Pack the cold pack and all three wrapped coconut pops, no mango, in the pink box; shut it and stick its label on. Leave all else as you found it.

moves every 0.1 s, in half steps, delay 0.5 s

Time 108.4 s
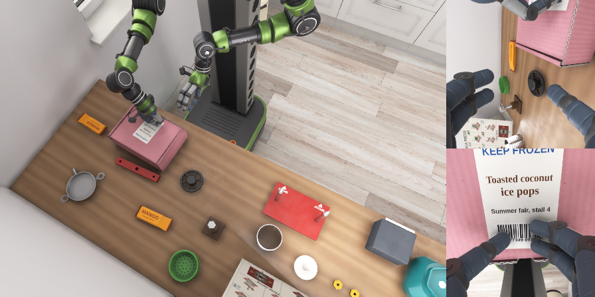C567 R411767394500600499414501550020t500480645i512518646m488517646e416700487 L449744396455547424524588540056t500537646i512464646m488464647e553692452

R455408485
R461428487
R476456495
hold
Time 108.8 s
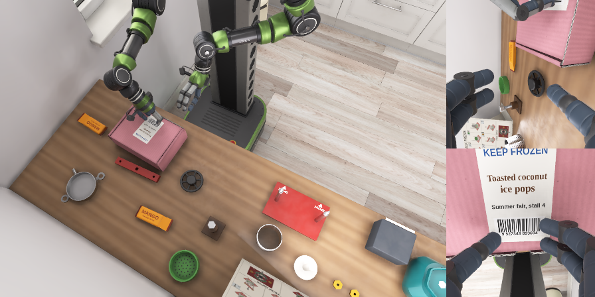C567 R410762395500600500414501550046t500468646i512531647m488531647e416700487 L449744396455547424524588541056t500537646i512464646m488464647e553692452

R496490502
hold
hold
hold
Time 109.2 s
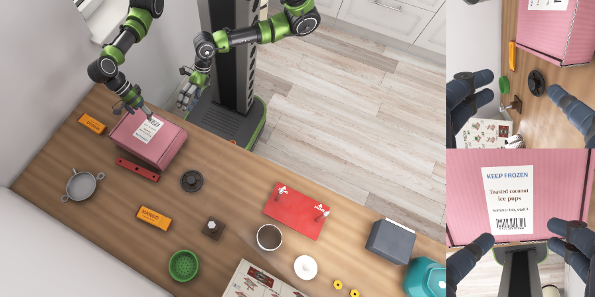C567 R403747392500600499414501550056t500463646i512536647m488536647e414700483 L449744396455547424524588541056t500537646i512464646m488464647e553692452

hold
hold
hold
hold
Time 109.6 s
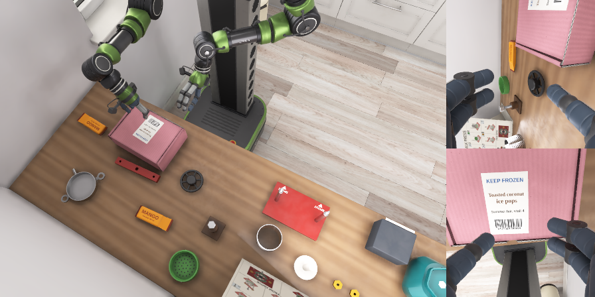C567 R401744392500600500414501550056t500463646i512536647m488536647e413700482 L449744396455547424524588541056t500537646i512464646m488464647e553692452

hold
hold
hold
hold
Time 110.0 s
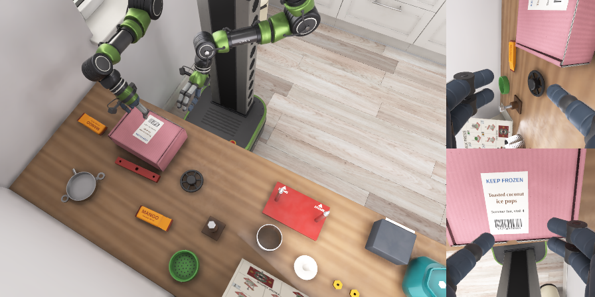C567 R401745392500600500414500550056t500463646i512536647m488536647e413700482 L449744396455547424524588541056t500537646i512464646m488464647e553692452

hold
hold
hold
hold
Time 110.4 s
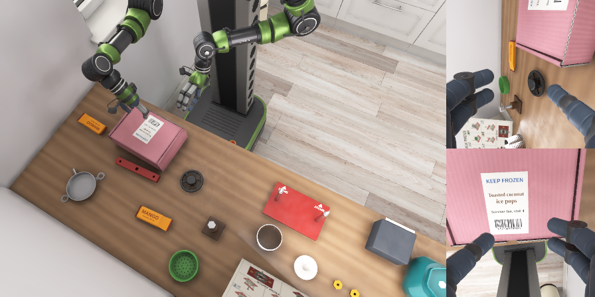C567 R401745392500600500414500550056t500463646i512536647m488536647e413700482 L449744396455547424524588541056t500537646i512464646m488464647e553692452

done
